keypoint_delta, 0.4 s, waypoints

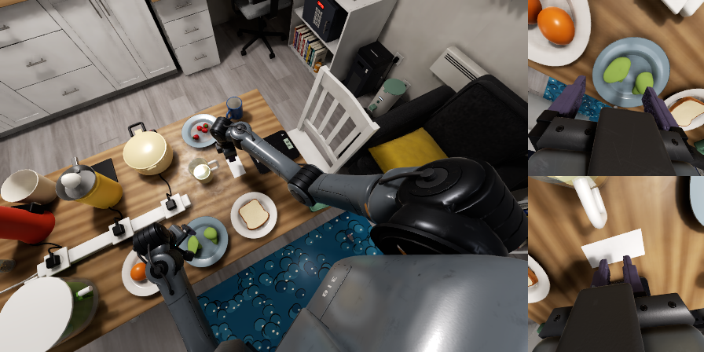R -146 821 413, 0 100 0, -34 0 94, 24. L -295 770 42, 0 100 0, 63 0 78, 94. Base. Camera 899, 0 93 36, 100 0 0

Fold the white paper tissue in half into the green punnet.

R506565498505500501496500498 L500500500 B500500500
